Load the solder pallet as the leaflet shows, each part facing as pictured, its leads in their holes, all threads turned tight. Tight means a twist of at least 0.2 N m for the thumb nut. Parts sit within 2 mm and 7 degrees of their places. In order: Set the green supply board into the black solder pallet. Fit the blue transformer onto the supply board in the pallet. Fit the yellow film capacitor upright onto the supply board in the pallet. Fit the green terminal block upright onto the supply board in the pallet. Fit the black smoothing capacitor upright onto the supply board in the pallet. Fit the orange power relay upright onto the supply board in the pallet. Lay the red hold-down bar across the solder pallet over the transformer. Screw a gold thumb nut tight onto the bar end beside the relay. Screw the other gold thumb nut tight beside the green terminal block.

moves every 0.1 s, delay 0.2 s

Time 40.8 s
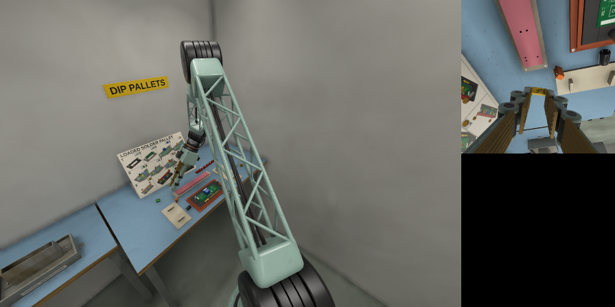C535 R413679424460581458552483416025e472513396

R523500496517491473500
R523500497518491476500
R523500497518490479500
R522500496517490481500
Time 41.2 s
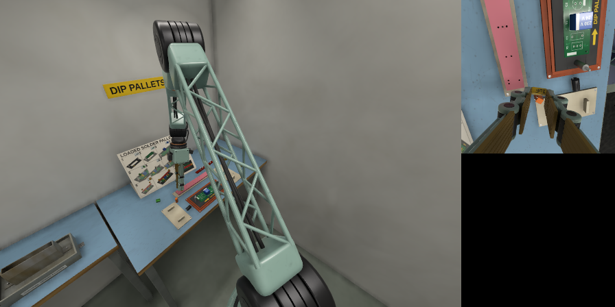C535 R423678422498596473555478419025e460504382

R521502496517491484500
R521503497516491487500
R522503496516491489500
R522506496514492492500
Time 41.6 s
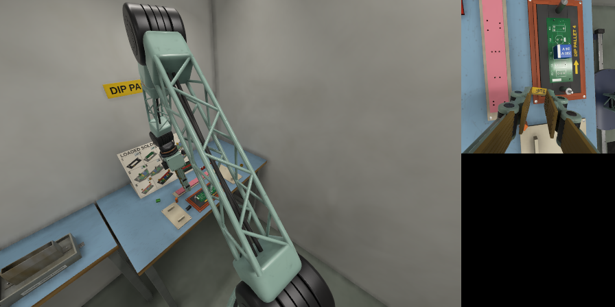C535 R431679421522597495560482422025e450498370

R521508496511492496500
R521510496509492498500
R521513495507494500500
R520516495506495501500
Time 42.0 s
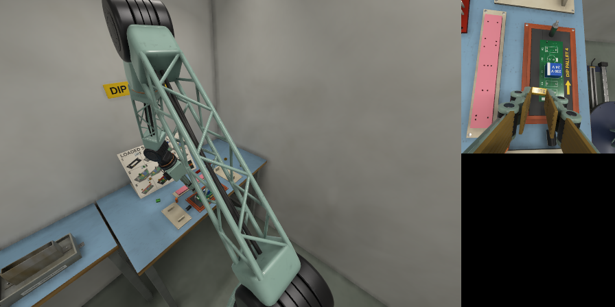C535 R442681419533592520568491427025e446496364

R518515496504496502500
R513512497502497502500
R508507498
R503504499500499500500
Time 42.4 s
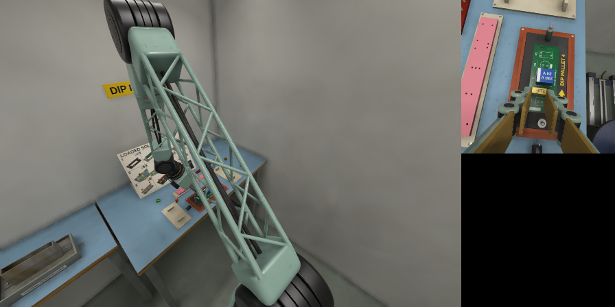C535 R450687417529590531574499433025e446497366

hold
hold
hold
hold
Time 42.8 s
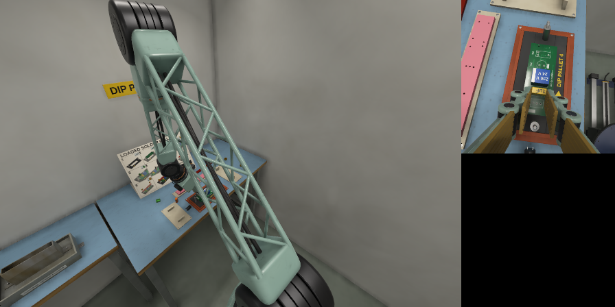C535 R452689416528591532575500434025e446498367

R500501500500501501500
R500502500
R500502500
R500502500
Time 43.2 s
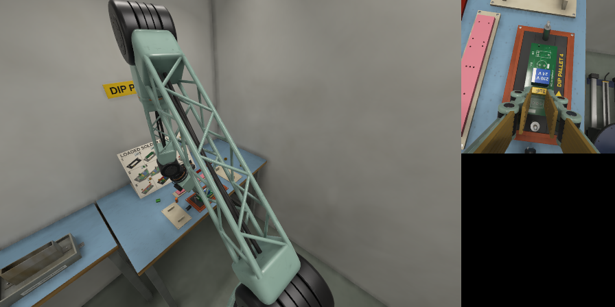C535 R452689416528591532575500434025e447498367

R500503500
R500503500
R500502500
hold
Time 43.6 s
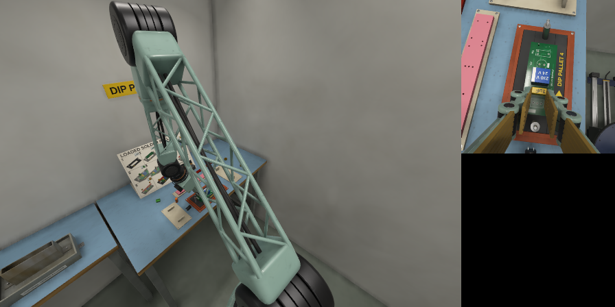C535 R452690416527591532575501434025e446499368

hold
R500500500500500500510
R500500500500500500509
hold
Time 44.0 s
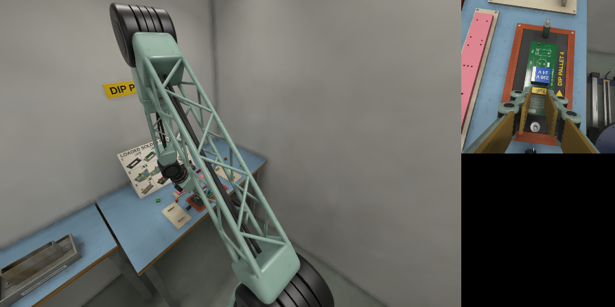C535 R452691416527591532575501434025e446499368

hold
hold
hold
R500494500
R500484500
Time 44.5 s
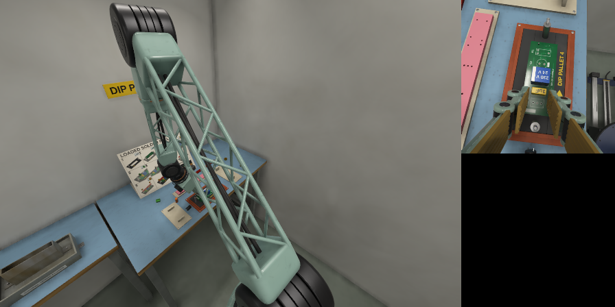C535 R452691416527591532575501434034e446499368

R497478500500493497500
R491479499499482492500
R485484498498473487500
R482490497498467483500
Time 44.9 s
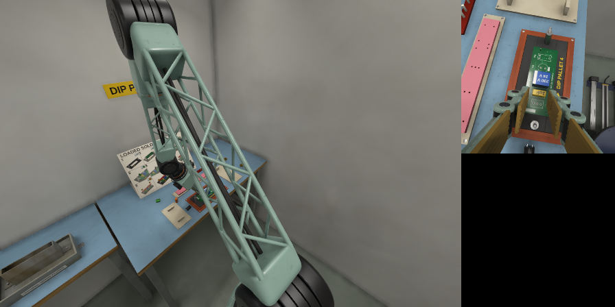C535 R451684417527590534580498440034e448495365

R480495498499465480500
R480497497499464479500
R480497497498465479500
R480497497498465479500
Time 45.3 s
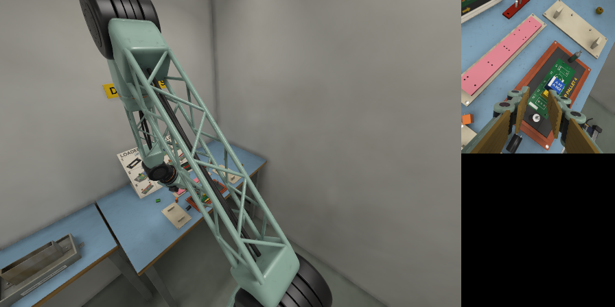C535 R443680416530584545595474484034e441494357

R478498497499465478500
R478498497500466478500
R479498498500467477500
R480498497500467476500
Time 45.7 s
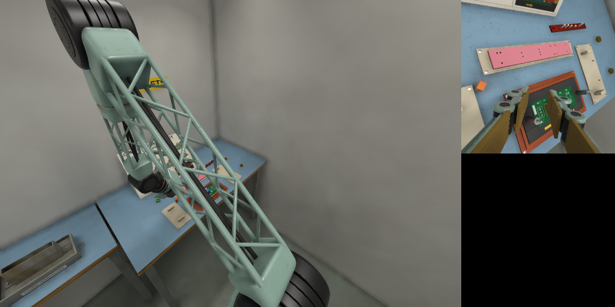C535 R434679414529576558577446533034e429498351

R479499497500467476500
R478500497501468476500
R478500497501468475500
R477500496502468474500
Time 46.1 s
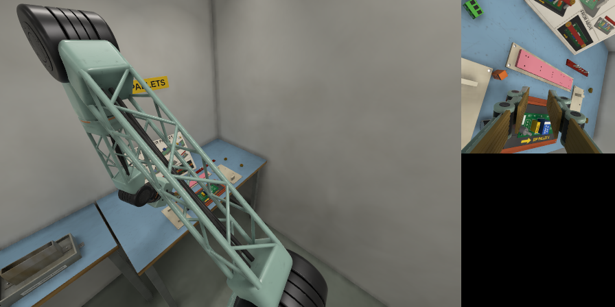C535 R426678413523567570530427561034e420503346

R477500497503468474500
R476501497504469475500
R477502497504470474500
R477504497505470473500
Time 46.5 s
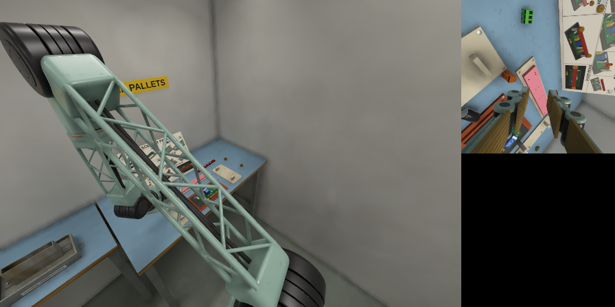C535 R416678412511559580470425559034e411509342

R476505497506470473500
R475507497507470474500
R475509497508470474500
R475513496509470474500
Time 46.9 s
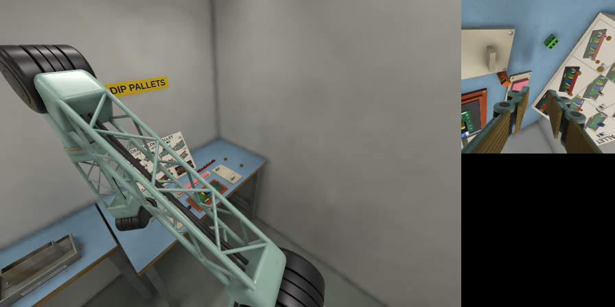C535 R405680410497552586422445530034e404517340

R475517496510471475500
R476519496510474477500
R480518497509478481500
R486514498507484486500
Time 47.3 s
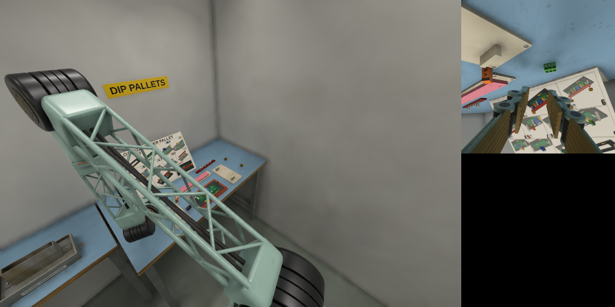C535 R394686409479545587403480487034e398529343

R492508500505490492500
R497503500502495497500
hold
hold
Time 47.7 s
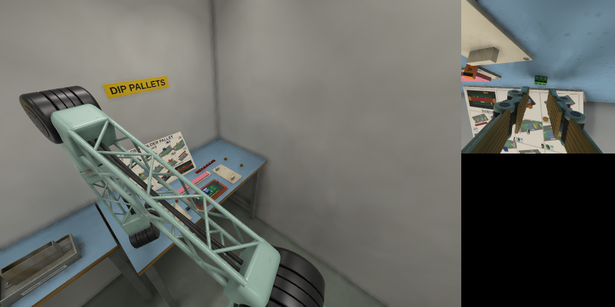C535 R389691408470542586406501467034e394539347

hold
R500507500500500501500
R500514499
R499515500
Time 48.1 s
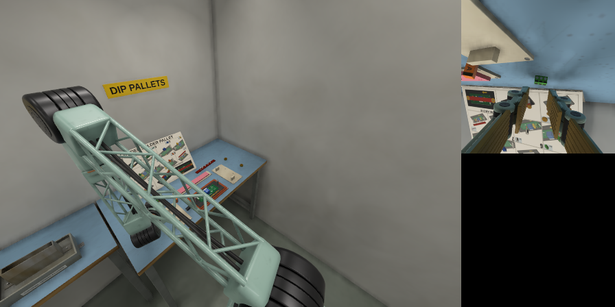C535 R389691408469542585406500466034e394539348

R500509500
R500505500
hold
hold
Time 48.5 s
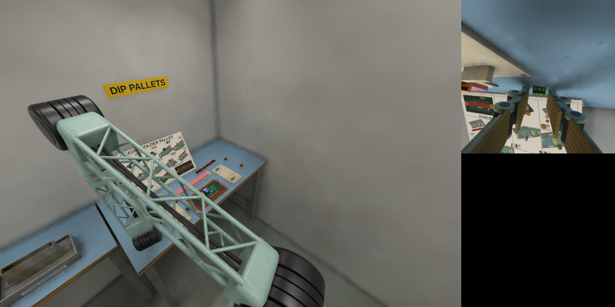C535 R389696408469542585406500466034e392545349

R500501500
hold
hold
R500501500500500500485
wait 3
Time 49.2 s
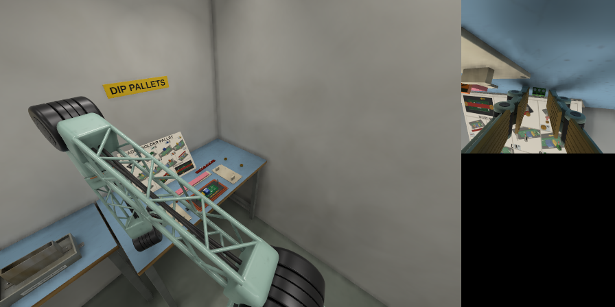C535 R389696408469541586406500466034e392546349

hold
hold
R500495500499500501500
R501486500498501501496
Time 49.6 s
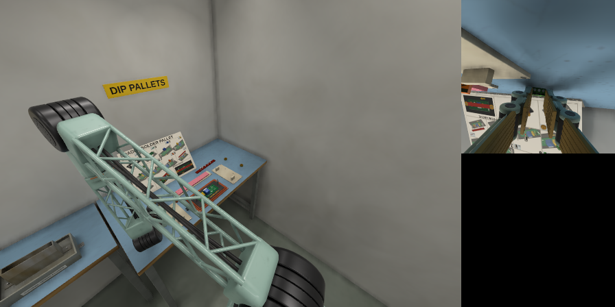C535 R389696408469541586406500466022e392546349

R505477501495505506500
R511474501489511515500
R516475502484517523500
R519476502482520526500
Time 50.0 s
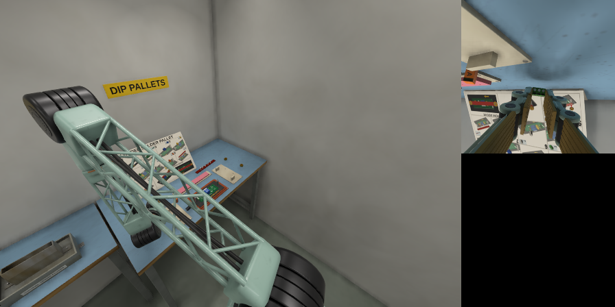C535 R390690408470544585405491471022e395539348

R520478502482522526500
R521479502482524526500
R520482502482526526500
R521484502483527526500
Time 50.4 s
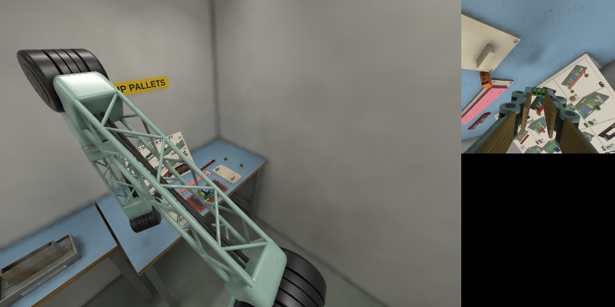C535 R398680409476554581413451507022e407519347

R521487502484528525500
R521491502485529524500
R520493502486530524500
R520495502487531523500
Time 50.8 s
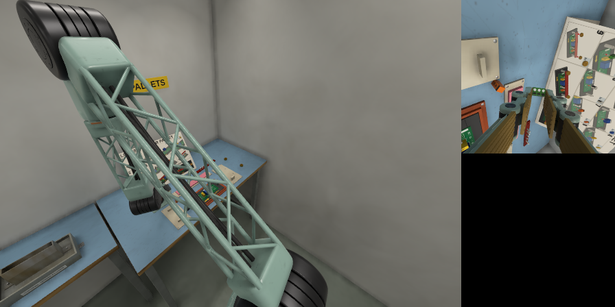C535 R407673409484565575449430550022e421502345

R521497502488531522500
R521499502489532521500
R521500502490533521500
R520499502491535520500
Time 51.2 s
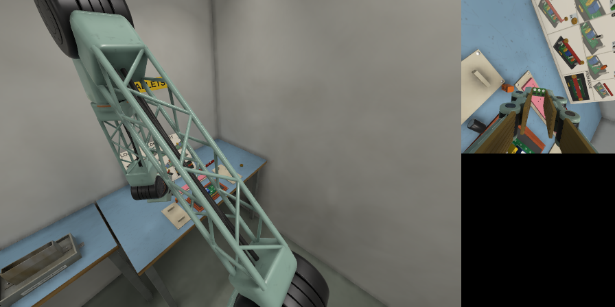C535 R416672410493574567504433574022e431493345

R520500502491535519500
R521501502492535517500
R521501502494536516500
R521502502495537516500
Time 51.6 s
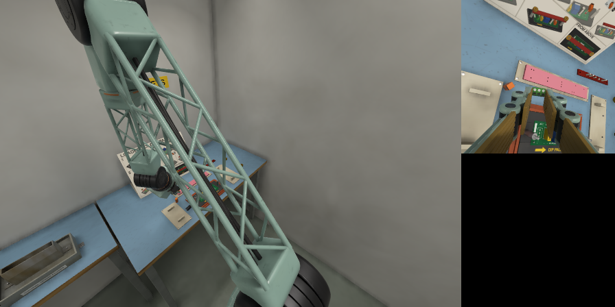C535 R425672411502581559559452565022e439488346

R521502502496538515500
R521502502497538514500
R521502501498538512500
R521502502499538511500
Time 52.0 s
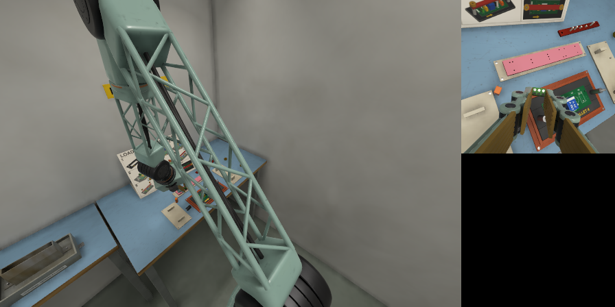C535 R434672412511586549594474523022e445485349

R521504502500539510500
R521507502501539510500
R519516501502535508500
R516528501502530506500
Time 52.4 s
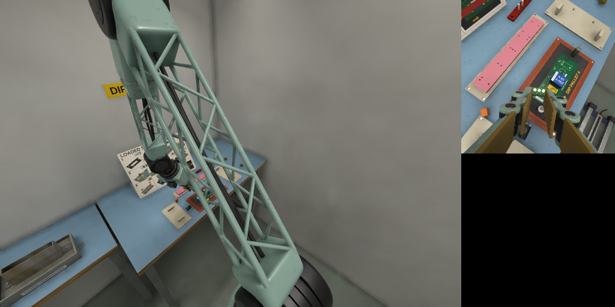C535 R443674412522590539594492467022e449485352

R510534501502520503500
R505530500501509501500
R501519499
R500508500
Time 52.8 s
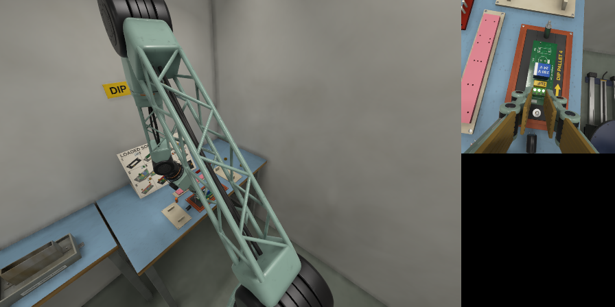C535 R449685413528591531575499434022e446493361

hold
hold
hold
R501502500
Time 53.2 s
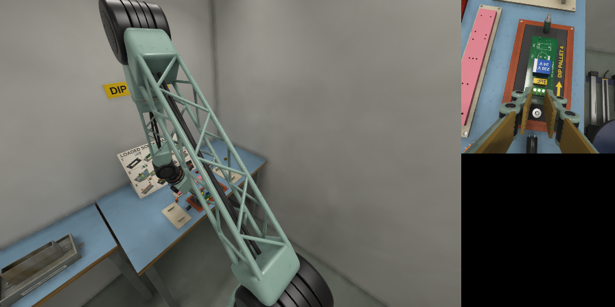C535 R449689413528591532575500434022e444497364

R501503501
R501503501
hold
R500502500
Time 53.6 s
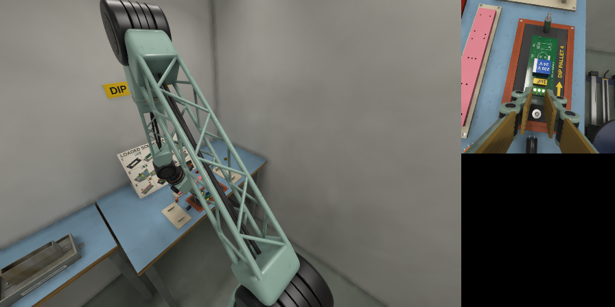C535 R449690413528591531575500434022e444498365

R500503500
R500503500
R500502500
hold
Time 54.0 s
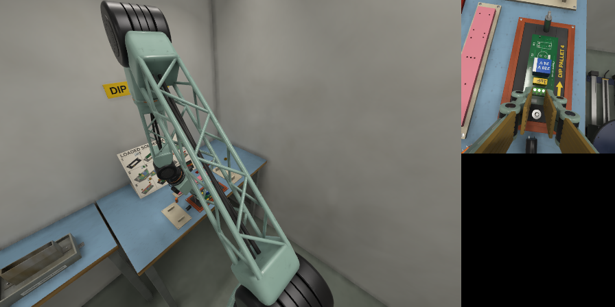C535 R449691413528591531575500434022e443499366

hold
hold
R500500500500500501510
R500500500500500500508
hold
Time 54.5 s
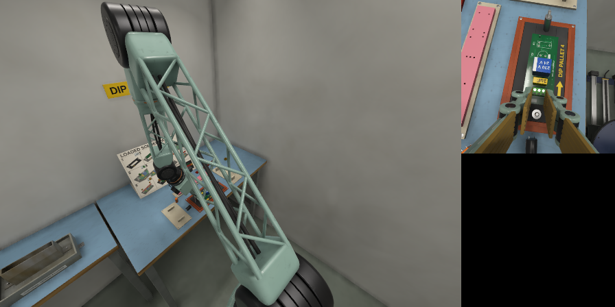C535 R449691413528591531575500434022e443499366

hold
R500497500
R500490500
R500485500
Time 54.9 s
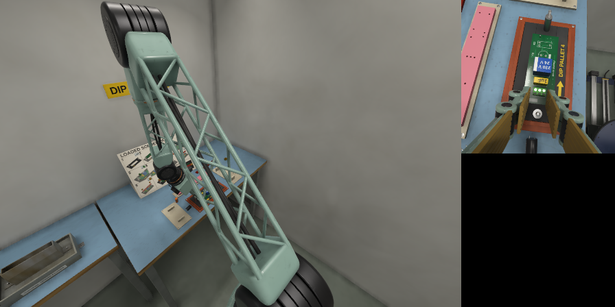C535 R449691413528591531575500434030e443499366

R500483500
R500488500
R501494500500500500500
hold
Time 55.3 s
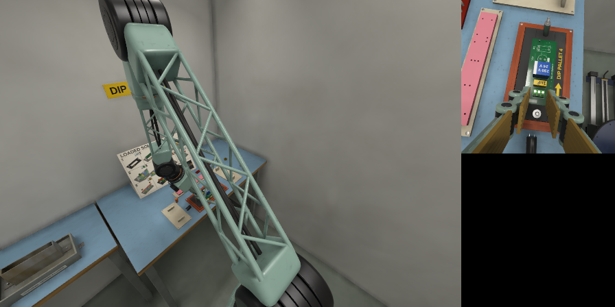C535 R449685413528591532575500434030e446495363

hold
hold
R499490499500498499500
R499479498499494497500
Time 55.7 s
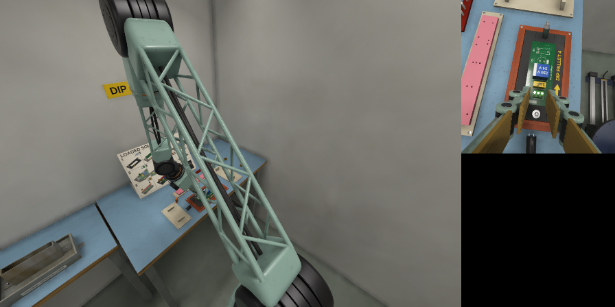C535 R449684413528591532575500434030e447493362

R497474496498485493500
R495478495496475488500
R494486493495469484500
R495493493495467481500
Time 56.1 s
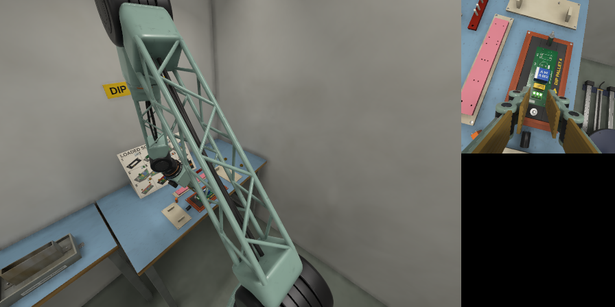C535 R448676412528590534585493447030e448488357

R494498493495466480500
R493498492494467479500
R494497492494468479500
R493499493493469478500
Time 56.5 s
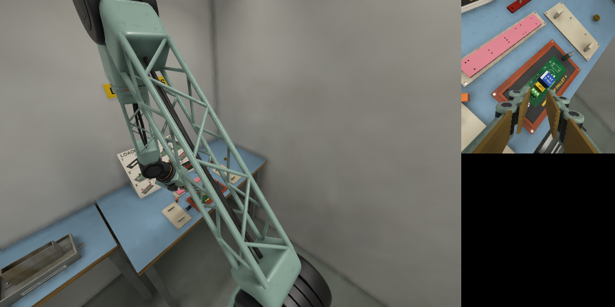C535 R446672409533584542594466495030e443488351

R494499493492469477500
R493499492492470477500
R494500492492470476500
R494500492492471475500
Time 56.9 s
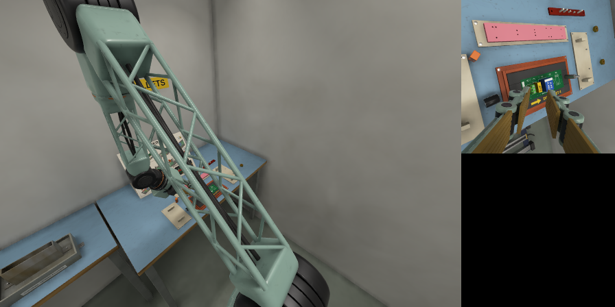C535 R443672406538578550569441540030e435491346

R494502493491472474500
R494503492491472474500
R494505493490473474500
R494507492490474473500
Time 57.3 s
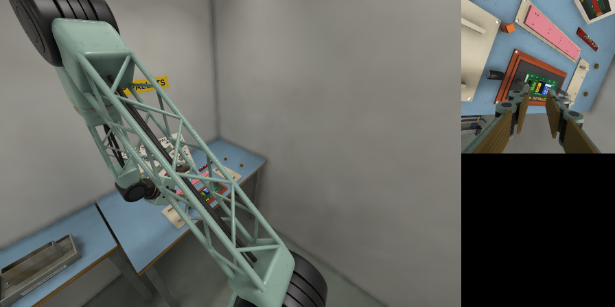C535 R441672402542570557520431570030e425496342

R493512493490475472500
R493515492490476471500
R494518492489477471500
R494521492489477471500
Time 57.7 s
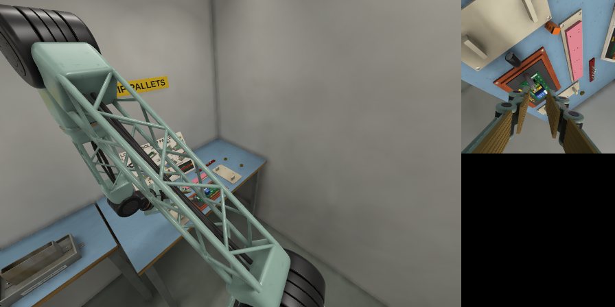C535 R438676399545562564465446577030e414504338

R495522493489479472500
R495521494490482475500
R496516495492487481500
R497511496495491487500
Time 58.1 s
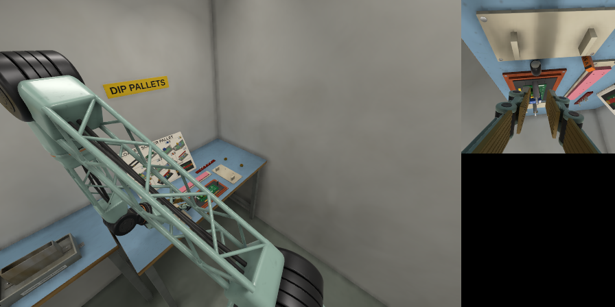C535 R435685396548554569426483565030e400519336

R499506498497496494500
R500502500499499498500
hold
hold
